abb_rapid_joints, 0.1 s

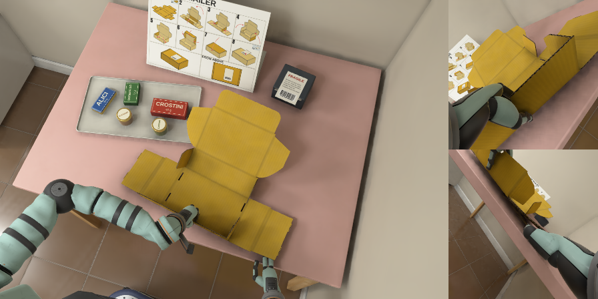R joints 5 17 24 108 73 -76 -18, 467 -358 748, 29 11 -95, 88 35 31, 35, tips 46 77 57, 23 120 82, 4 129 86. L joints 86 20 -82 90 69 -92 123, 504 -86 814, -5 -7 -100, -100 4 4, 0, tips 12 -34 104, 18 -43 104, 3 -44 104. Torso joints 196. Base. Camera 297 -293 2080, 35 16 -93, 41 -91 0
T_ROB_R: MoveAbsJ [5.2,17.0,24.1,108.5,73.4,-76.3,-18.0], vmax, fine, tool0;
T_ROB_R: g_MoveTo 35.3;
T_ROB_R: Set_thumb [45.8,76.5,57.2];
T_ROB_R: Set_index [22.6,120.3,81.6];
T_ROB_R: Set_middle [4.1,128.6,85.7];
T_ROB_L: MoveAbsJ [86.4,19.6,-81.5,90.3,68.7,-92.4,122.6], vmax, fine, tool0;
T_ROB_L: g_MoveTo 0.0;
T_ROB_L: Set_thumb [12.5,-34.2,104.0];
T_ROB_L: Set_index [17.8,-43.2,103.8];
T_ROB_L: Set_middle [3.0,-44.3,103.6];
Set_torso [196.2];
Set_base [0.0,0.0,0.0];

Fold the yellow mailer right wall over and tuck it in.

T_ROB_R: MoveAbsJ [5.1,16.9,24.1,108.6,73.3,-76.2,-18.0], vmax, fine, tool0;
T_ROB_R: g_MoveTo 35.5;
T_ROB_R: Set_thumb [46.8,76.5,57.2];
T_ROB_R: Set_index [21.8,120.5,81.3];
T_ROB_R: Set_middle [3.1,129.6,85.7];
T_ROB_L: MoveAbsJ [86.1,17.1,-83.2,87.0,68.8,-93.8,122.0], vmax, fine, tool0;
T_ROB_L: g_MoveTo 0.3;
T_ROB_L: Set_thumb [18.1,-67.8,83.8];
T_ROB_L: Set_index [15.7,-23.7,92.5];
T_ROB_L: Set_middle [4.2,-35.2,99.5];
